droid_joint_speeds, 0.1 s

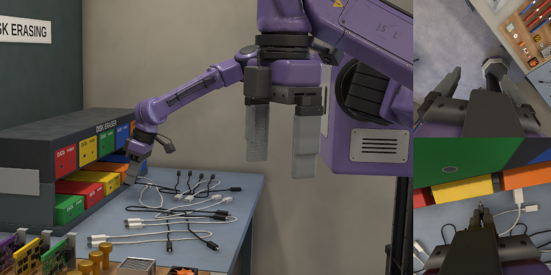R joints 103 51 52 83 -74 -59 57, 610 -359 914, 28 -4 -96, -14 -99 0, 11. L joints 104 117 105 121 -10 -160 105, 260 520 1160, 0 0 -100, 48 -88 0, 94. Torso joints 815. Base. Camera 318 1196 1292, 5 -99 -16, -100 -5 2

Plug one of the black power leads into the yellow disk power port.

[-0.07, -0.07, 0.03, -0.14, 0.06, 0.03, -0.09, 1.00, 0.00, 0.00, 0.00, 0.00, 0.00, 0.00, 0.00, 0.00, 0.000, 0.000, 0.000, 0.00]
